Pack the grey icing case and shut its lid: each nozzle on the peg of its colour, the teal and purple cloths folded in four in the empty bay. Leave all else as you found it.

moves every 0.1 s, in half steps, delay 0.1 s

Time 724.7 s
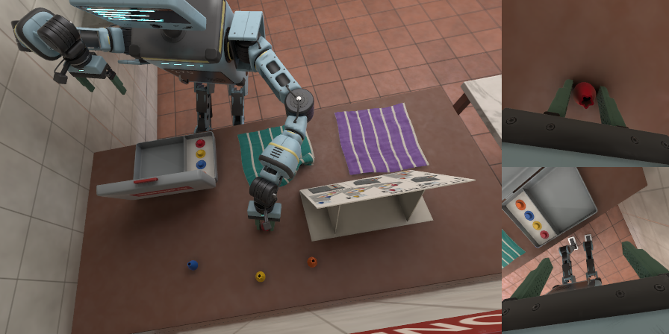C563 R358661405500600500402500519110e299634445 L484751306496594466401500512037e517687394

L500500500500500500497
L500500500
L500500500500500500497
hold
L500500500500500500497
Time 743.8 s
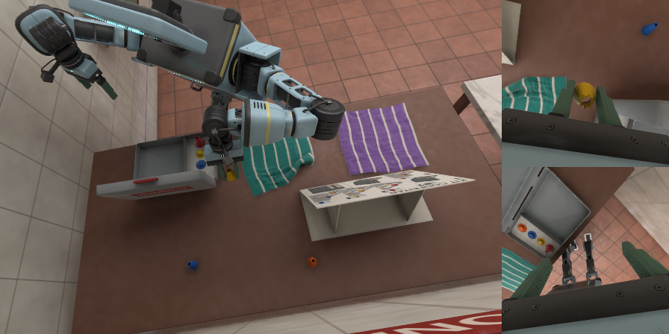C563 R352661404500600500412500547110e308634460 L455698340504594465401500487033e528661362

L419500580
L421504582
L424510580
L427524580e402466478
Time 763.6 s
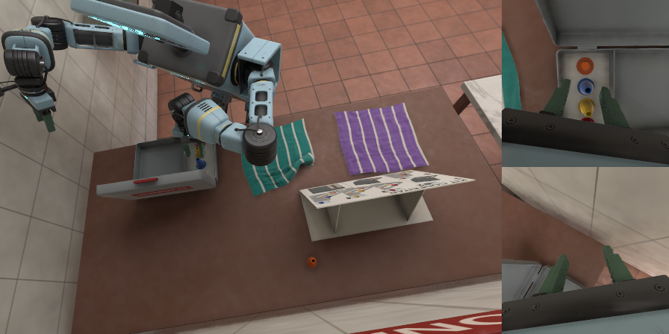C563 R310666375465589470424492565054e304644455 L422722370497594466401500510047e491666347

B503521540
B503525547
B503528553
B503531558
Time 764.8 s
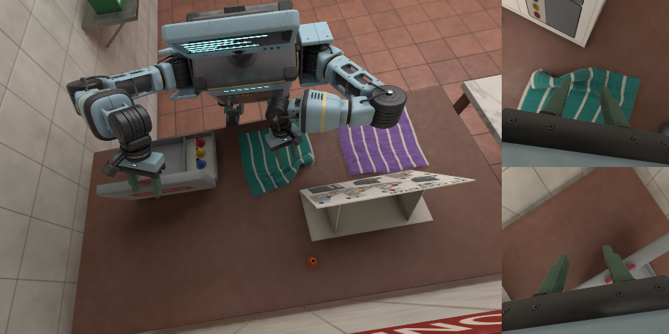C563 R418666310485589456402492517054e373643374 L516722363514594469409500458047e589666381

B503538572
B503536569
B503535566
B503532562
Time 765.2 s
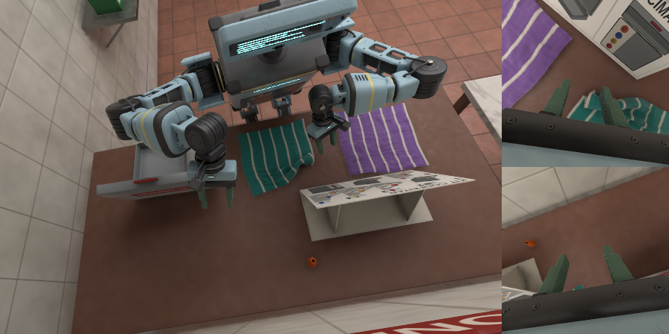C563 R467666302495589454400492496054e409643355 L552722375521594473420500439047e618666407

B503530557
B503527551
B503524546
B503520539
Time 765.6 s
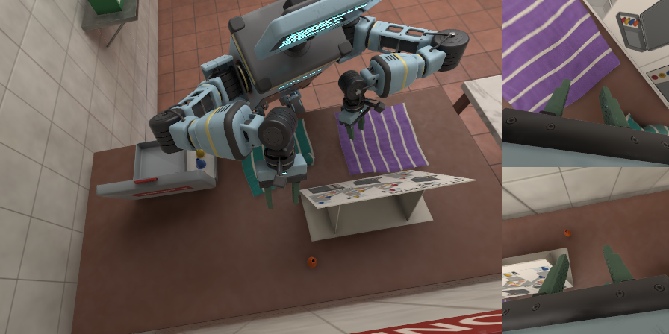C563 R505666303502589454402492479054e438643346 L577722389525594476432500427047e637666430

B503517532
B502513525
B501509517
B500505509
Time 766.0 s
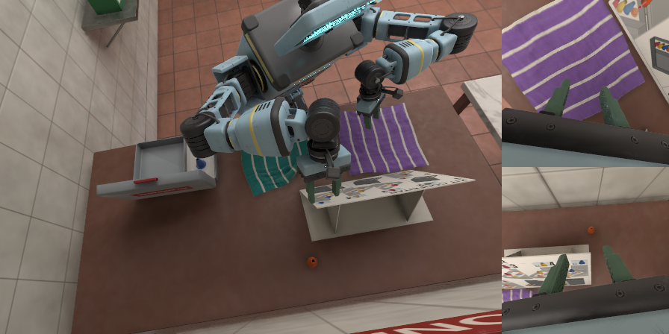C563 R527666306506589454405492471054e453644343 L590722398527594479438500421047e645666443

hold
hold
hold
hold
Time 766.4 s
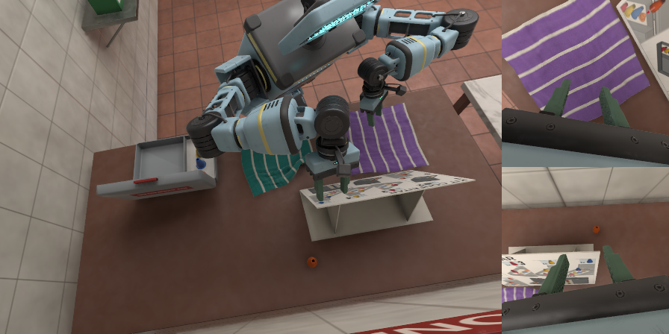C563 R528666306507589454405492470054e454644343 L591722399527594479439500421047e645666444

hold
hold
hold
R494516477506492498500
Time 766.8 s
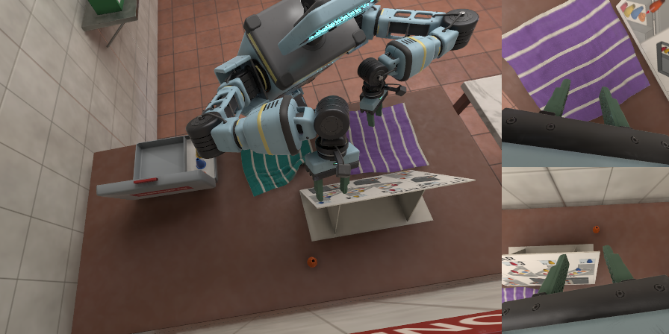C563 R528666306507589454405492470054e454644343 L591722399527594479439500421047e645666444

R489532452512484496500
R482546432518478497500
R481550428520474498500
R483556427522474497500
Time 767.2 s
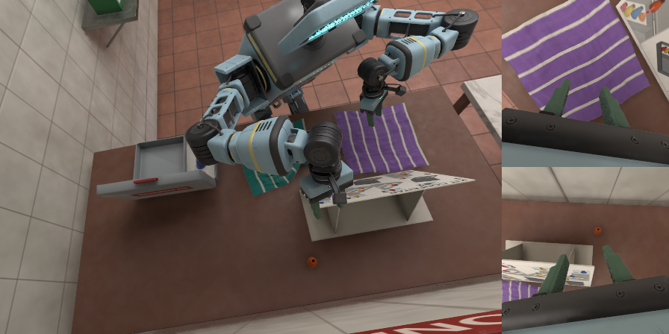C563 R525675294515593467411498455054e452651340 L591722399527594479439500421047e645666444

R484562428520476498500
R485574437517478500500
R489584449514482502500
R496592466509490506500
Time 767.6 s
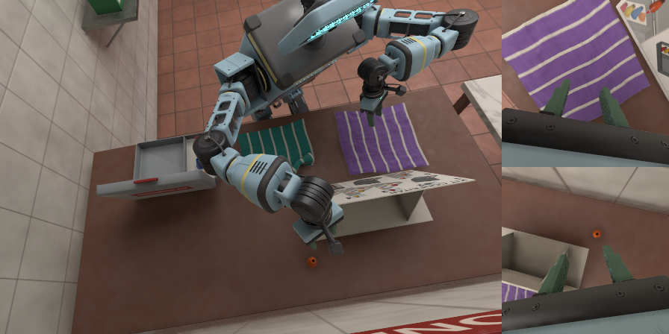C563 R522690280519597484419506442054e456659337 L591722399527594479439500421047e645666444

R501598480506494508500e511530492
R502602489503496508500e504534492
R501600492503498508500e507536493
R503602493503498508500
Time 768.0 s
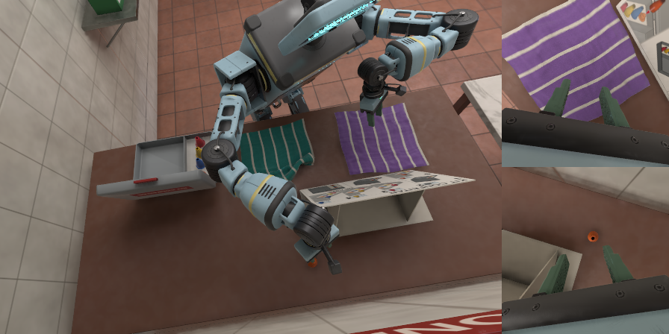C563 R522712277514598488421504439054e458667335 L591722399527594479439500421047e645667444

R504600495501498509500
R504582495500498507500
R502568496
R500538497501500502500
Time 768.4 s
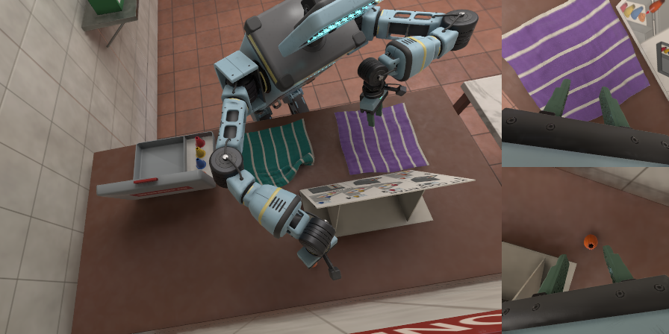C563 R523730276509599489422500438054e461674333 L591722399527594479439500421047e645667444

R500512500
hold
hold
R496520498
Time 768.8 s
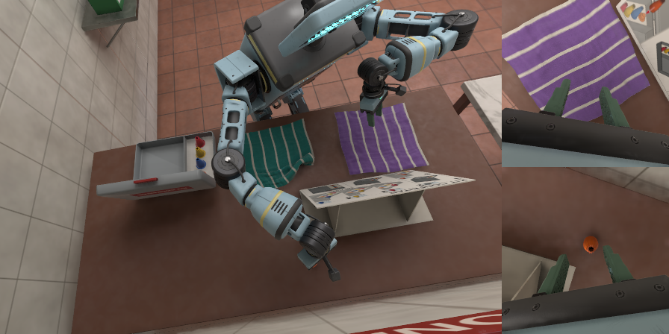C563 R523732276509599489421500438054e461675333 L591722399527594479439500421047e645667444

R491542497
R489554498
R492552499
R496548498
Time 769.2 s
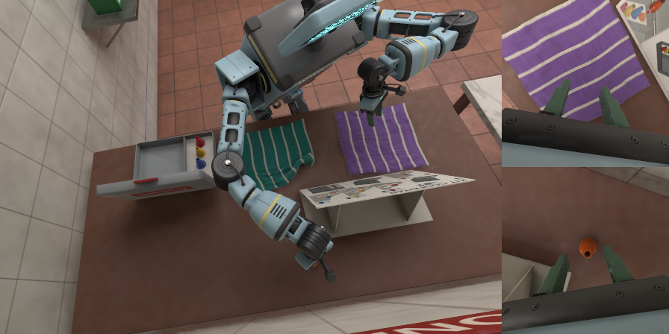C563 R521742276509599490421500438054e460680333 L591722399527594479439500421047e645667444

R499546498
R502544499
R502538499
R502522499
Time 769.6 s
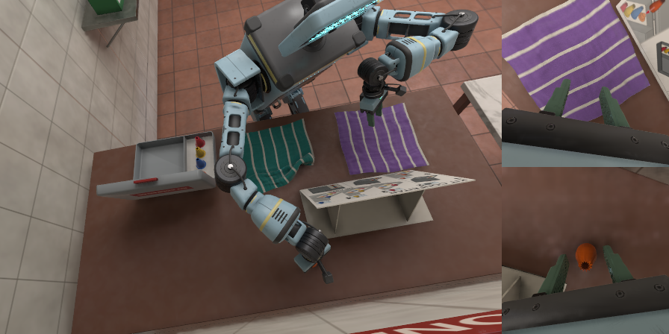C563 R521751275509599489421500438054e461684333 L591722399527594479439500421047e645667444

hold
R500500500
R498500501500500500497
hold
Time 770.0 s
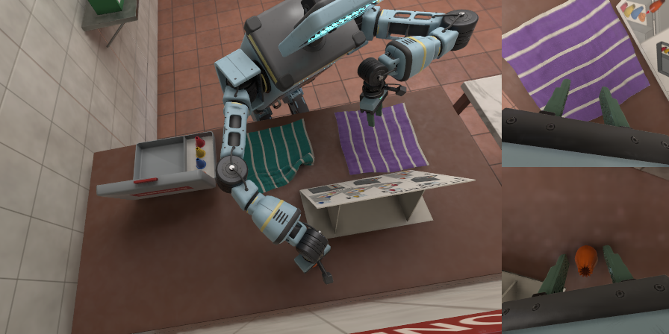C563 R521752275509599489421500438052e461684333 L591722399527594479439500421047e645667444

R500500500500500500497
hold
R500500500500500500497
R500500500
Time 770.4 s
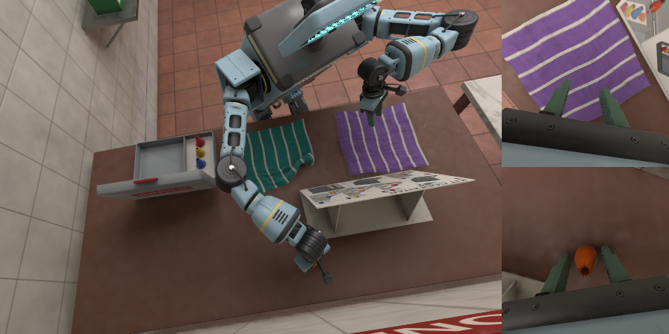C563 R521752275509599489421500438046e461684333 L591722399527594479439500421047e645667444

R500500500500500500497
hold
R500500500500500500497
hold
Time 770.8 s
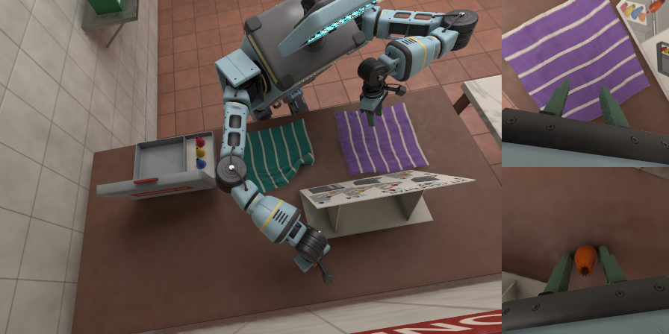C563 R521752275509599489421500438040e461684333 L591722399527594479439500421047e645667444

R500500500500500500497
hold
R500500500500500500497
hold
